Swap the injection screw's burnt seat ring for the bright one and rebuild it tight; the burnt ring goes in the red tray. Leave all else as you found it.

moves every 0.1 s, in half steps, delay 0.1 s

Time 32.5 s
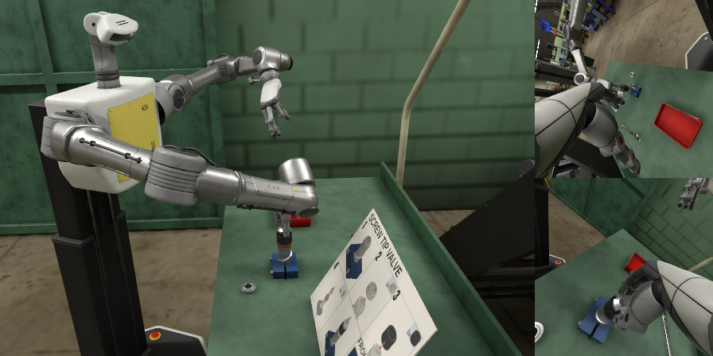C524 R511663527499600499498501600040t514522634i525579636m507579636r489544572e455588451 L512614615545589496531488594104t509510633i526388635m506387635r489456571e455583708

hold
hold
hold
hold
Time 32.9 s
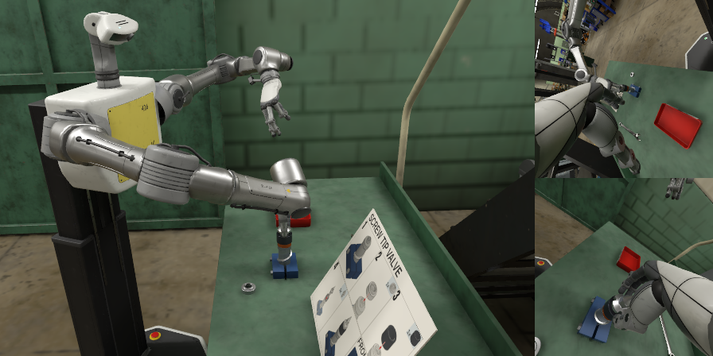C524 R511663527500600500509500600040t514522634i525579636m507579636r489544572e452586447 L513614615545589496531488594104t509510633i526388635m506387635r489456571e455583708

hold
R495498498
hold
hold
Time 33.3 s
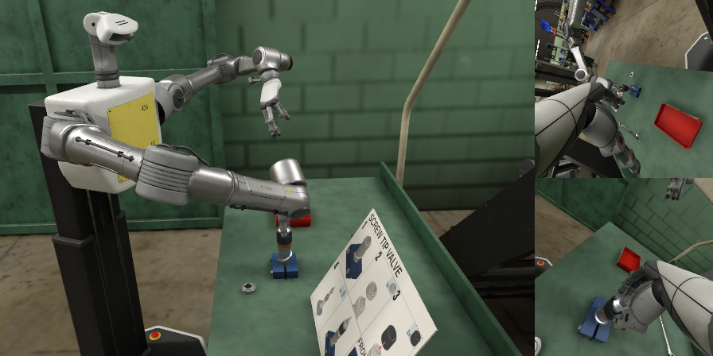C524 R511663527500600500508500600040t514522634i525579636m507579636r489544572e452586447 L512614615545589496531488594104t509510633i526388635m506387635r489456571e455583708

hold
Rt500503501i500495500m500496500
Rt501504501i500493500m500494500
Rt501504500i500493499
Rt500502499i500497499m500498499
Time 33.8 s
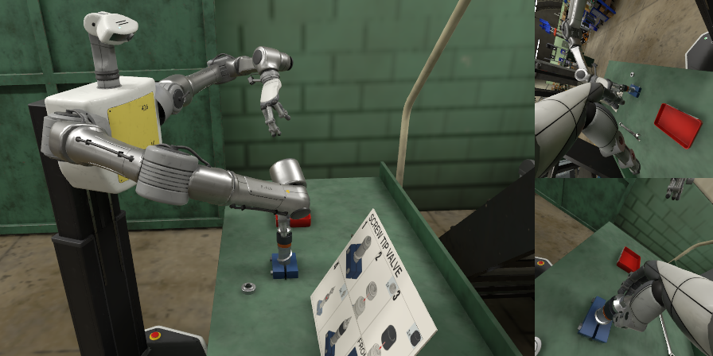C524 R511663527500600500508500600035t514524635i526575636m507576636r489544572e452586447 L512614615545589496531488594104t509510633i526388635m506387635r489456571e455583708

R497498497500498500500t501510498i499495499m500496498r500500498
R497498497500496500500t501517496i499492498m499493497r500500497
R497498497500486500500t502520495i499490497m499490496r500500497
R497498499500470500500t501519495i499489497r500500497
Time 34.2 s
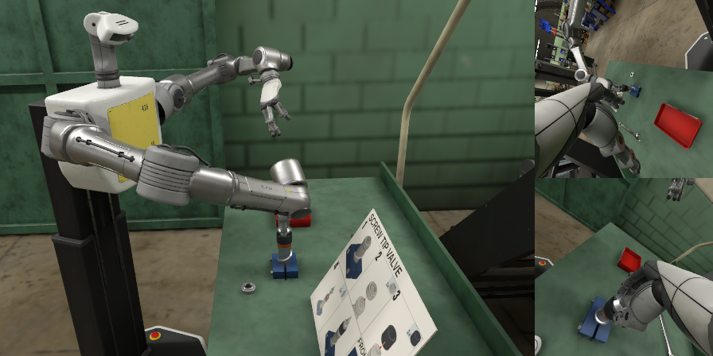C524 R511663527500600500503500600033t515526634i526575636m506576635r489544569e452587448 L512614615545589496531488594104t509510633i526388635m506387635r489456571e455583708

R497498499500438500500t501519496m500490497r500500497
R497496499500410500500t501518496r500500497
R497498499500396500500t501519495r500500497
R498498501498394501500t501518496r500501497e558504603
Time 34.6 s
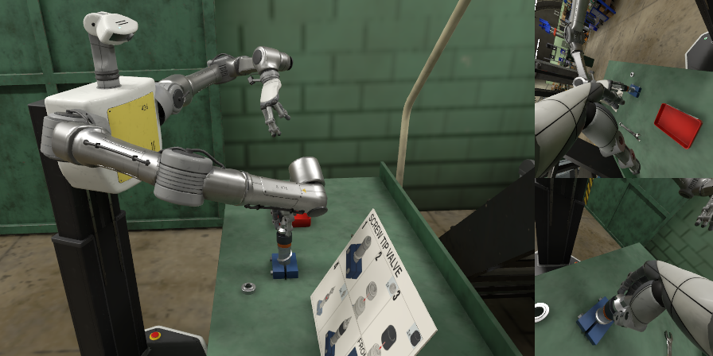C524 R511663527500600501455499589032t515526634i526574635m506576635r489544566e458591455 L512614615545589497531488594104t509510633i526388635m506387635r489456571e455583708

R498498501498394501500t501518496r500501497
R496498502497394499500t501518495r500501497
R496498502497394499500t501519495
R496498502497396499500t501519495r500501498
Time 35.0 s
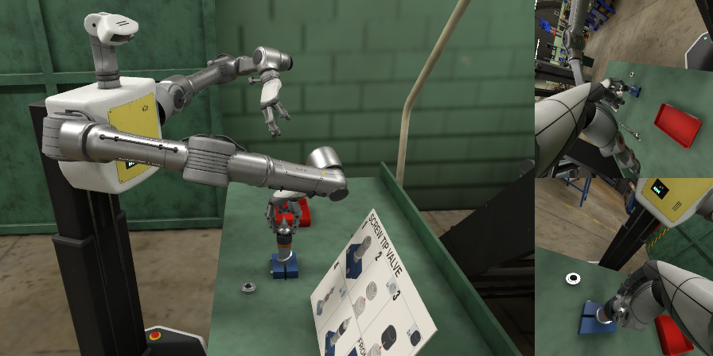C524 R511663527500600501405500531032t514526634i526573635m506575635r489545562e468591475 L512614615545589497531488594104t509510633i526388635m506387635r489456571e455583708

R496496500497394499500t501519495
R494496501497392499500t501519495r499501499
R494498501496394500500t501520495e511458552
R494496501497394499500t501520495
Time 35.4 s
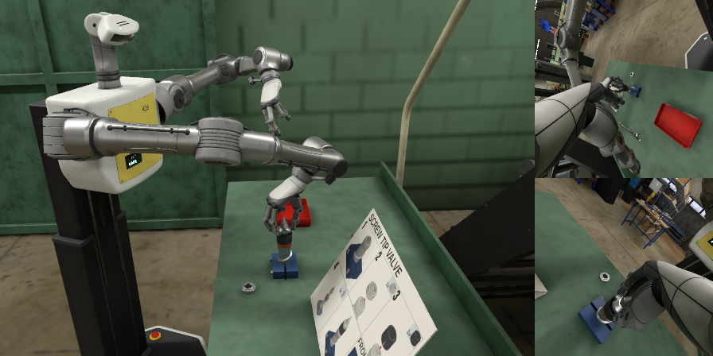C524 R511663527500600501411500454033t514525634i526573635m507575635r489546560e473585489 L513614615545589497531488594104t509510633i526388635m506387635r489456571e455583708

R494496501497392499500t501520495m500492497
R494496501498394501500t501520495
R493498499498394501500t501520495i498491498
R493498499499394498500t501520495e489440494
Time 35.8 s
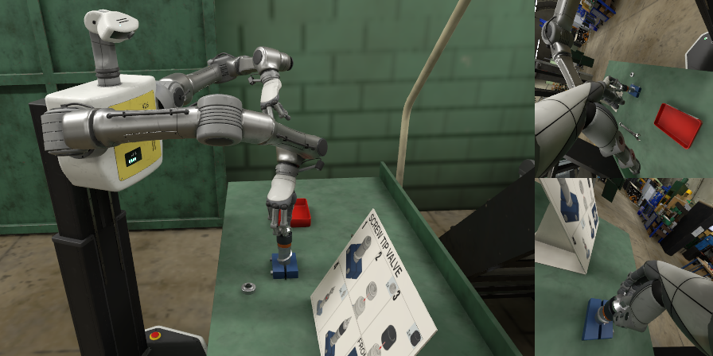C524 R512663527500600500470500405033t514525634i526573635m507575635r488546560e473573494 L512614615545589496531488594104t509510633i526388635m506387635r489456571e455582709

R493496499499394498500t501520495
R492496497500392500500t501520495
R494498496500392500500t501520495
R494498496500394500500t501520495
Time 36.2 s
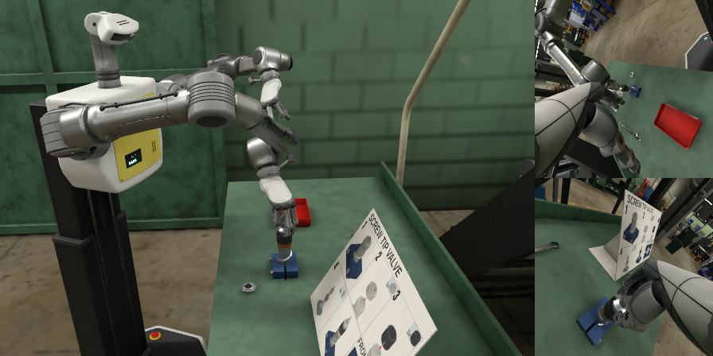C524 R512663527500600500547500412033t514525634i526574635m507575635r488546560e470561489 L512614616545589496531488594104t509510633i526388635m506387635r489456571e455583708

R494496496500394500500t501520495
R494498496500394500500t501520495
R494498496500394500500t501520495e464476431
R494496496502394499500t501520495
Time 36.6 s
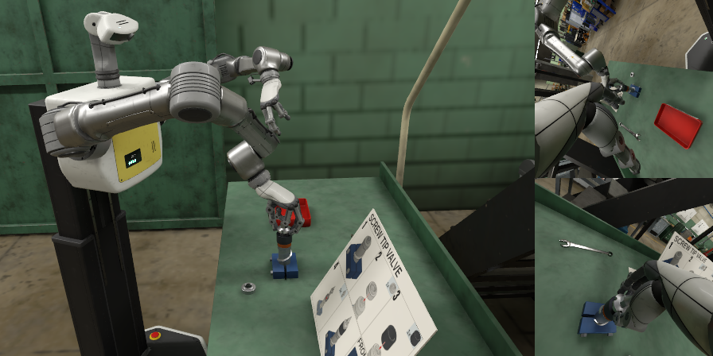C524 R511663527500600499596500471033t514526634i526574635m507575635r488546560e464554477 L512614615545589496531488594104t509510633i526388635m506387635r489456571e455583708

R496498495502392499500t501519495e467470458
R493498494503400501500t501519495
R496496495502438499500t501519495
R498496496502478499500t500518495i498489497m500490497
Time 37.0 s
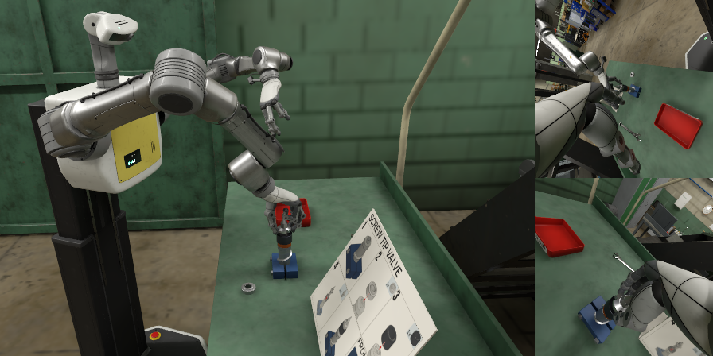C524 R511663527500600499589500545033t515526634i526574636m507576635r488546560e457546470 L512614615545589496531488594104t509510633i526388635m506387635r489456571e455583708

Rt500519495
Rt500519495
Rt500514497i499492498m500493498
Rt500505499i499497499m500498499
R496498495502502499500t500499500i500501500m500501500
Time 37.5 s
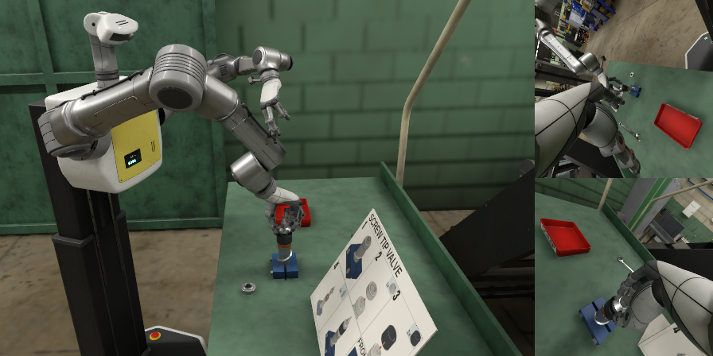C524 R511663527500600500588500547033t514526634i526574635m507576635r488546560e457545471 L512614615545589496531488594104t509510633i526388635m506387635r489456571e455583708

R496498495502514499500
R495498498500532500500t500499500m500501500
R496498500500562500500i499500500m500501500e511536491
R496498500500590500500t500497500i500502500m500503500
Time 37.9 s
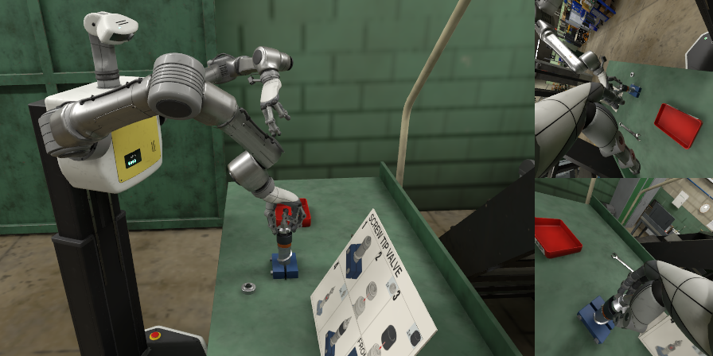C524 R511663527500600500595500530036t514524634i526577636m507577635r488546560e457548467 L512614615545589496531488594104t509510633i526388635m506387635r489456571e455583708

R496498502500602500500t500498500m500502500e535534543
R496500502500604500500
R496500502497606499500r500500501e540528574
R496500502497606499500i499501500r500498505
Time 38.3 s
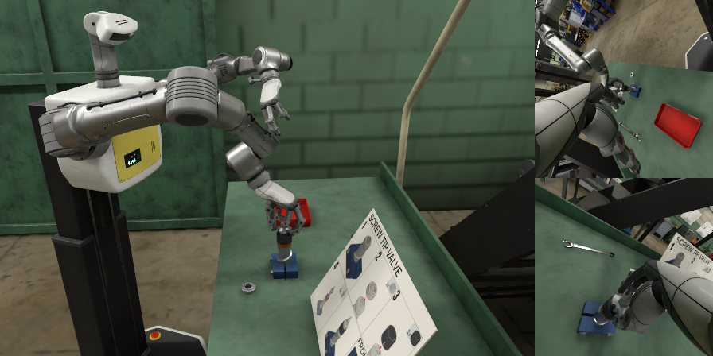C524 R511662527500600501590500457040t514522634i526578636m507579635r488546560e463555473 L512614615545589496531488594104t509510633i526388635m506387635r489456571e455583708

R497498499498606501500r501499506
R497500499498606501500r501499506
R496500500498606501500r501499506
R496500502500606500500
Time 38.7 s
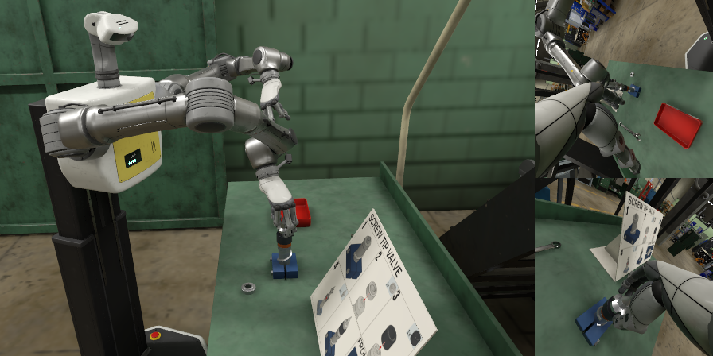C524 R511662527500600500532500405041t514522634i525579636m507579635r489545567e469563486 L512614615545589497531488594104t509510633i526388635m506387635r489456571e455583708

R498500501500606500500e516554535
R497500499500606500500
R497500499500604500500r500500501
R497500499500604500500
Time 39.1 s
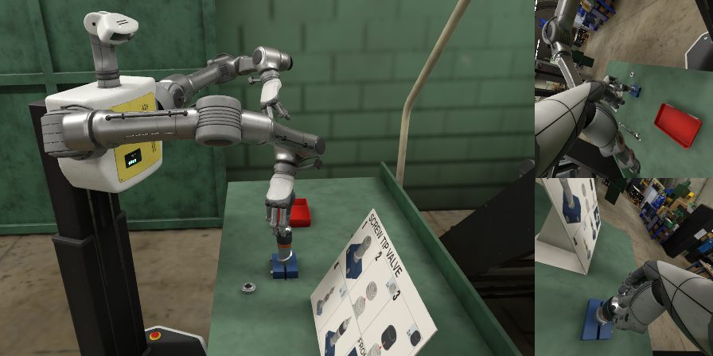C524 R511662527500600499447499416041t514522634i525579636m507579635r490544570e473577493 L512614615545589496531488594104t509510633i526388635m506387635r489456571e455583708

R499500498500606500500
R498500496502606499500
R497502497502606499500
R497500497502606499500
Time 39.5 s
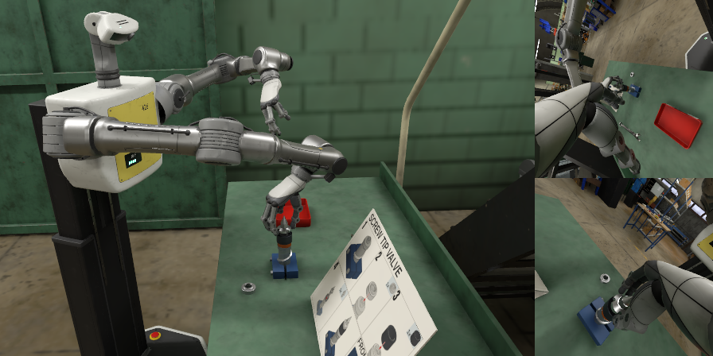C524 R511662527500600499405499469041t514522634i525579636m507579635r490544571e473585490 L512614615545589496531488594104t509510633i526388635m506387635r489456571e455583708

R497500499502606499500
R498500496502606499500
R498500496502606499500e468516416
R497498497502608499500
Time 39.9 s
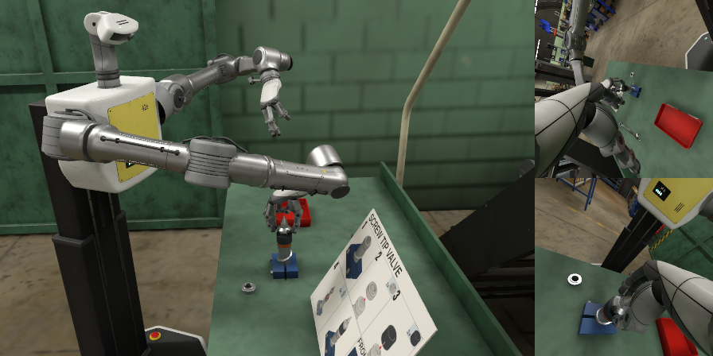C524 R511663527499600499411500546041t514522634i525579636m507579635r490544571e469592477 L512614615545589496531488594104t509510633i526388635m506387635r489456571e455583708

R497498499501608497500
R497498499503606497500
R497496499504606498500
R497498497504600498500
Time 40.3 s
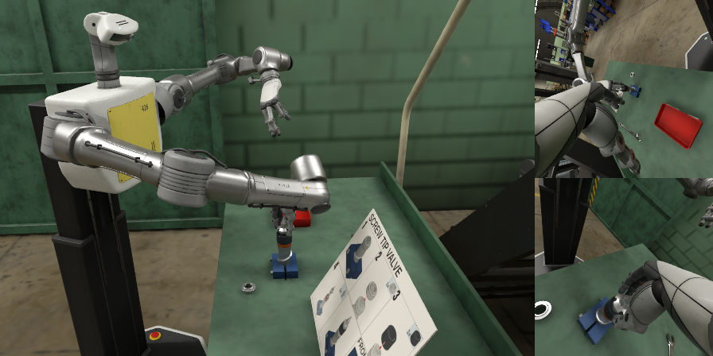C524 R511663527499600498470501595041t514522634i525579636m507579635r490544571e459592457 L512614615545589496531488594104t509510633i526388635m506387635r489456571e455583708

R497496499505562497500
R497496499505522496500
hold
hold
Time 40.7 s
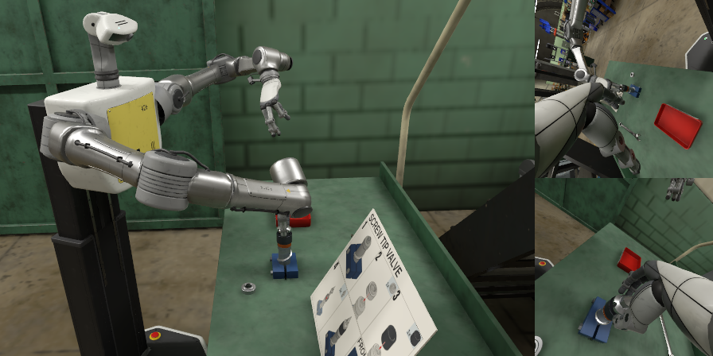C524 R511662527500600500508500600041t514522634i525579636m507579635r490544571e452589447 L512614615545589496531488594104t509510633i526388635m506387635r489456571e455583708

R499498498500500500500
R497498499
Rt501503500i500496500m500496500
Rt501505500i500494500m500495500
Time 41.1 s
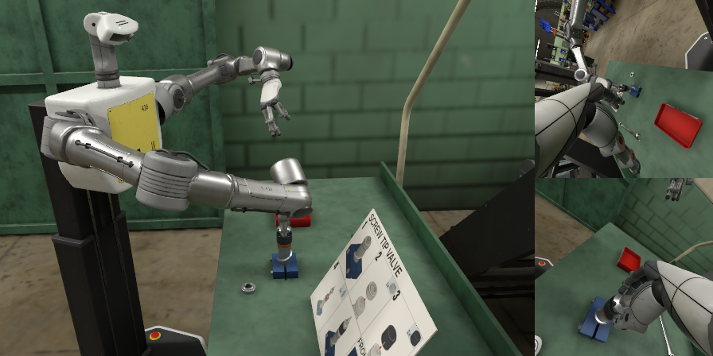C524 R511663527499600500508500600041t514522634i525579636m507579635r490544571e452589447 L512614615545589496531488594104t509510633i526388635m506387635r489456571e455583708

Ri500494500m500495500
Rt500501500i500497500m500500499
Rt500506499i500496499m500497499r500500499
Rt501513497i499493498m500493498r500500497
R497498497500492500500t501519495i499491497m500490497
R497498499500478500500t501518495r500500497
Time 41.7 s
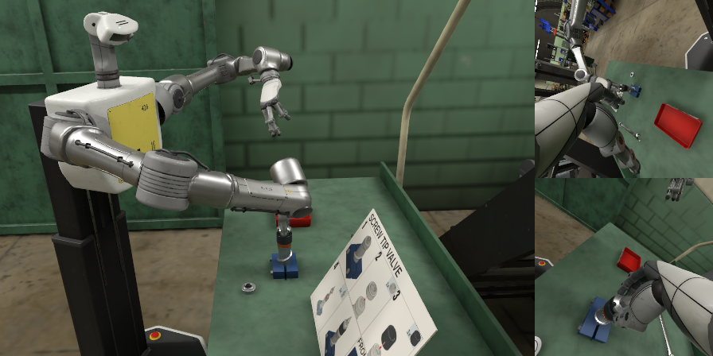C524 R511663527500600500508500600033t514525634i526574636m507576635r490544570e452589447 L512614615545589496531488594104t509510633i526388635m506387635r489456571e455583708

R497498499500454500500t501518496i499490498m500490497r500500497
R497498499500422500500t501518496r500500497
R497498499500402500500t501517496r500500497
R497498499500396500500t501518496r500500497
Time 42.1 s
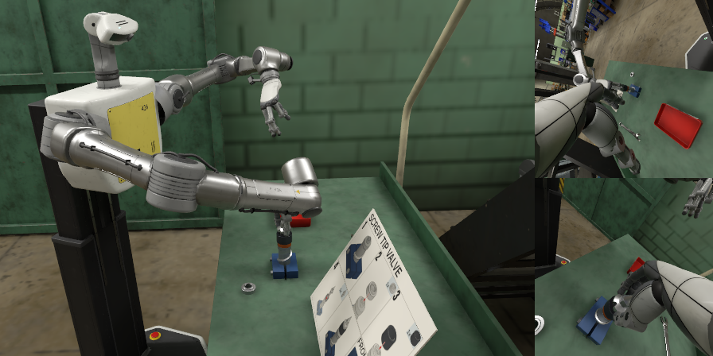C524 R511663527500600500473499596032t515526634i526574636m507575635r490544566e456592453 L512614615546589497531488594104t509510633i526388635m506387635r489456571e455583708

R497498499497394499500t501518495r500501497
R496498500497392499500t501518495r500501497
R496498500497394499500t501518495
R496498500497394499500t501518495r499501498
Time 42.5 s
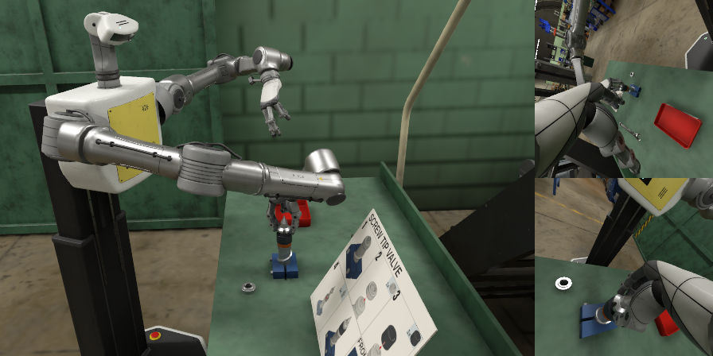C524 R511662527500600501413499549032t515526634i526574636m507575635r490545562e467593472 L512614615545589497531488594104t509510633i526388635m506387635r489456571e455583708

R496498500496394500500t501519495
R496498500496394500500t501519495m499492497r499502499
R496498500497394499500t502519496
R496498500497394499500t502519496r500501500e509452544
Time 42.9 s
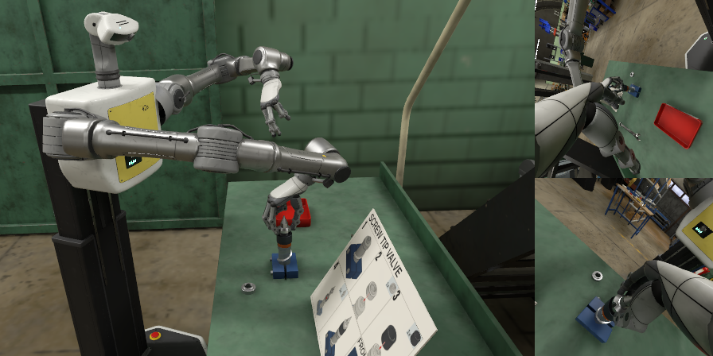C524 R511662527500600501404500472032t514525634i526573636m507574635r489546560e472587488 L512614615545589497531488594104t509510633i526388635m506387635r489456571e455583708

R496498500497394499500t502519496
R496498500499394498500t502519496m500493498
R495498498499394498500t502519496
R495498498499392498500t501519496
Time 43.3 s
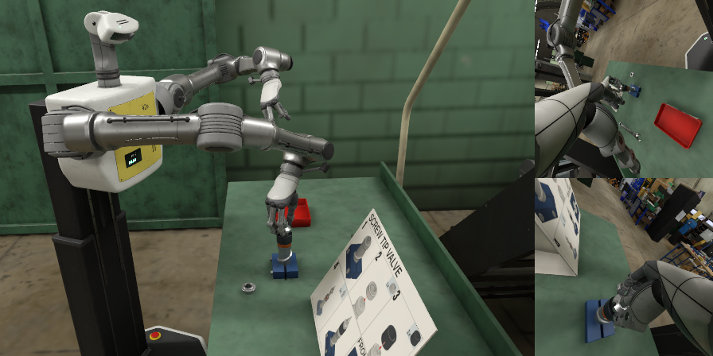C524 R511662527500600500461500408032t514525634i526573636m506574635r489547560e473573492 L512614615545589496531488594104t509510633i526388635m506387635r489456571e455583708

R493498499499394498500t501519496
R495498498500394500500t501519495
R495498498500394500500t501519495
R494498496499394498500t501519495
